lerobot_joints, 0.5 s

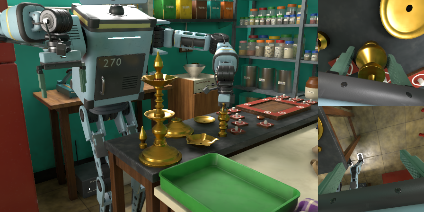R joints -46 115 71 99 101 -91 33, 477 -398 265, 0 0 -100, 0 -100 0, 110. L joints 102 48 -105 92 -96 70 85, 508 293 41, -1 0 -100, -63 77 0, 64. Torso joints 460. Base. Camera 1362 -653 449, -79 55 -26, 57 82 -2
{"right_j1.pos": -45.8, "right_j2.pos": 115.4, "right_j3.pos": 70.9, "right_j4.pos": 99.1, "right_j5.pos": 100.6, "right_j6.pos": -91.3, "right_j7.pos": 32.8, "right_grip.pos": 100, "left_j1.pos": 102.2, "left_j2.pos": 47.6, "left_j3.pos": -104.8, "left_j4.pos": 91.8, "left_j5.pos": -95.9, "left_j6.pos": 70.1, "left_j7.pos": 85.0, "left_grip.pos": 58, "t1.pos": 460.1, "forward.pos": 0.0, "left.pos": 0.0, "turn_left.pos": 0.0}

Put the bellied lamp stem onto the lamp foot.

{"right_j1.pos": -45.7, "right_j2.pos": 115.2, "right_j3.pos": 70.9, "right_j4.pos": 99.2, "right_j5.pos": 100.5, "right_j6.pos": -91.3, "right_j7.pos": 32.8, "right_grip.pos": 100, "left_j1.pos": 103.7, "left_j2.pos": 47.8, "left_j3.pos": -104.1, "left_j4.pos": 94.6, "left_j5.pos": -95.7, "left_j6.pos": 72.0, "left_j7.pos": 88.9, "left_grip.pos": 41, "t1.pos": 460.2, "forward.pos": 0.0, "left.pos": 0.1, "turn_left.pos": 0.0}
